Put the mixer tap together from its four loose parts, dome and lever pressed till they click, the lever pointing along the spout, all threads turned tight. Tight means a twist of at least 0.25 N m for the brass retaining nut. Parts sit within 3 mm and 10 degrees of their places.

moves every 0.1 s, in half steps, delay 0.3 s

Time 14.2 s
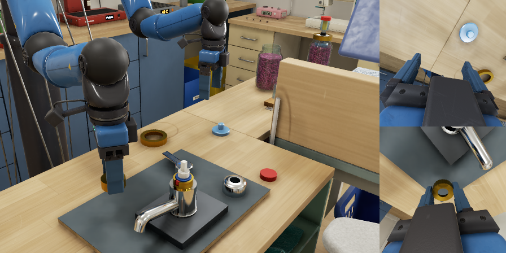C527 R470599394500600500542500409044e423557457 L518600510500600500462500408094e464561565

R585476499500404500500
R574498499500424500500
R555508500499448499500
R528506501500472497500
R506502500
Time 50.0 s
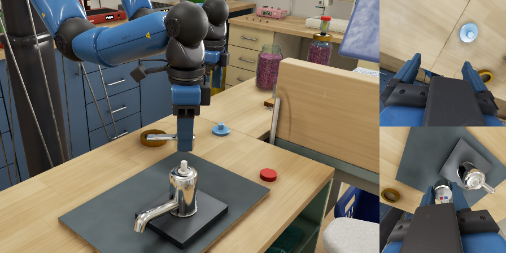C527 R500585409500600500525500403039e440548458 L518600510500600500462500408094e464561565

R498506449499446499500
R499508473499472499500
hold
hold
hold
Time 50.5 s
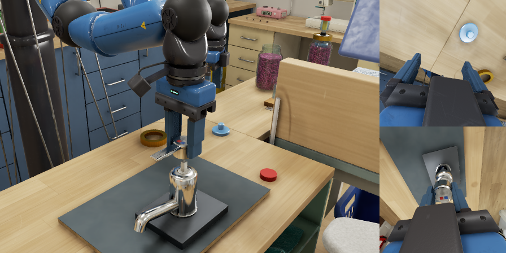C527 R500583394500600501576500435039e443539449 L518600510500600500462500408094e464561565

hold
hold
R500510500
R500520500
R499518501
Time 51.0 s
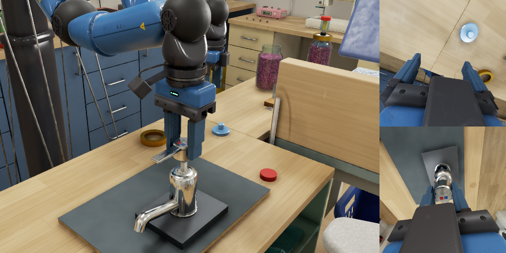C527 R500583394501600500577500436039e443539449 L518600510500600500462500408094e464561565

R499512501
R500506500
hold
hold
hold
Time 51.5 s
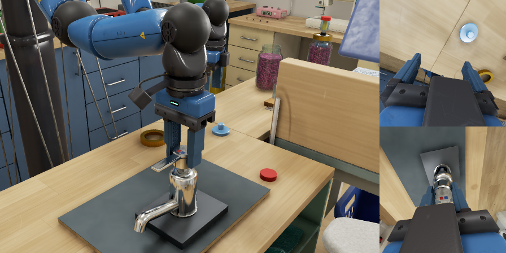C527 R500587394500600500577500436039e442540449 L518600510500600500462500408094e464561565

R499514501
R499528501
R499532501
R500530500
R499540501
R499550501
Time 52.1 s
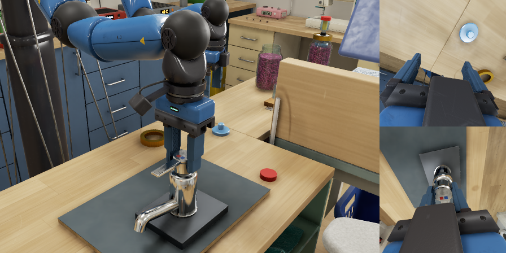C527 R500591394501600500577500436039e442540449 L518600510500600500462500408094e464561565

R499552501
hold
hold
hold
R499522501
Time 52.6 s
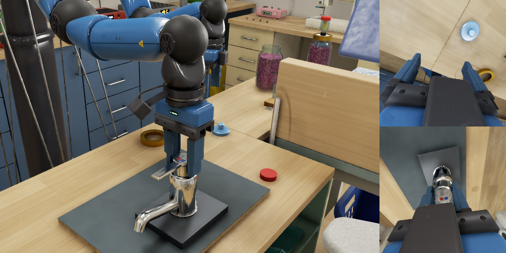C527 R500592394501600499577498436040e443539449 L517599511500600500462500408094e464561565

R499508501
R499502501
R499498501
R500496500
hold
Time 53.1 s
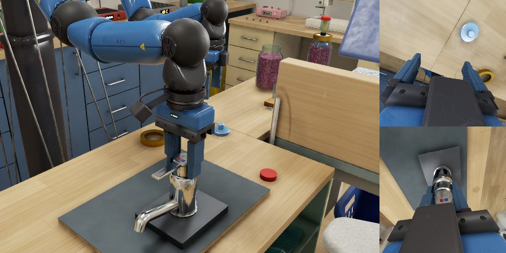C527 R500593394501600500577499436039e442540449 L518600510500600500462500408094e464562565

hold
hold
R499496501501498501517
hold
hold
R499498501500500500500
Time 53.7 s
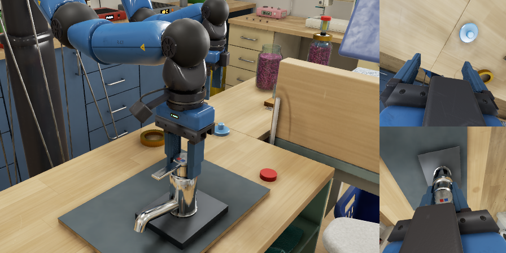C527 R500593394501600500577499436039e442540450 L518600510500600500462500408094e464561565

hold
hold
R500490500500500500514
R500472500
R493456507496500496500
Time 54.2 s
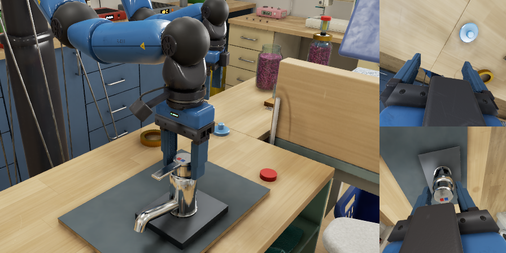C527 R500592394500600500577500436056e442540449 L518600510500600500462500408094e464561565

R483450517489500488500
R473450526483500483500
R464454535478500477500
R460462539475500474500
R465478533479500478500
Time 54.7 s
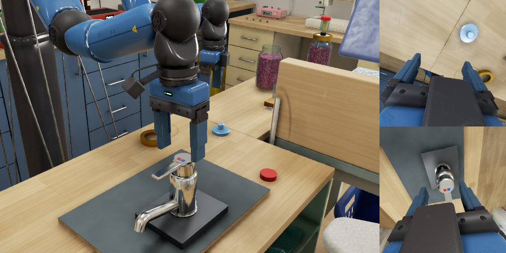C527 R497581397509599492576488437070e437548454 L518600510500600500462500408094e464561565

R475492524486500486500
R488498511
R497500503499500499500
hold
hold
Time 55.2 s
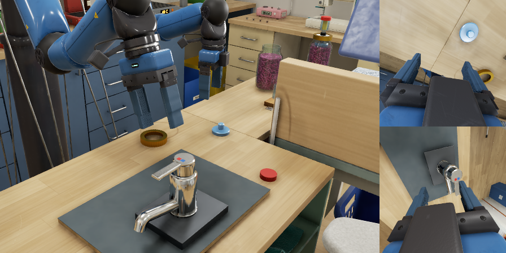C527 R489576405525594477573466440070e425560465 L518600510500600500462500408094e464561565

hold
hold
hold
hold
hold
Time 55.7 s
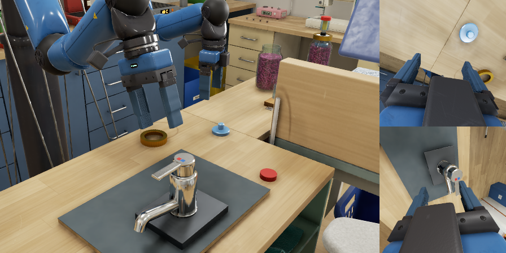C527 R489576404525594477572466440070e424561466 L518600510500600500462500408094e464561565

hold
hold
hold
hold
hold
hold
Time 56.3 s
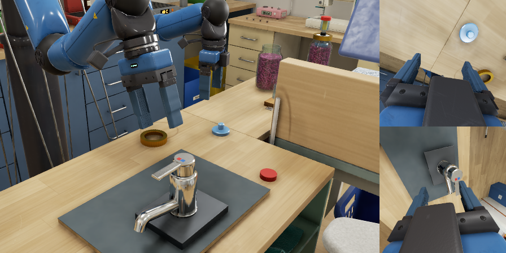C527 R489576404525594477572466440070e425561466 L518600510500600500462500408094e464561565

hold
hold
hold
hold
hold
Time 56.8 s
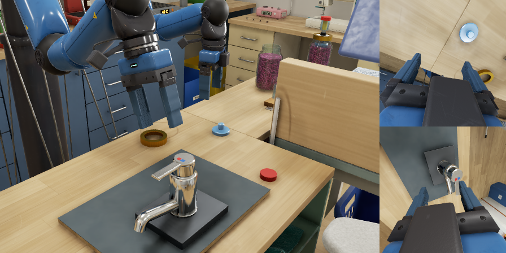C527 R489576405525594477572466440070e424561466 L518600510500600500462500408094e464561565

done
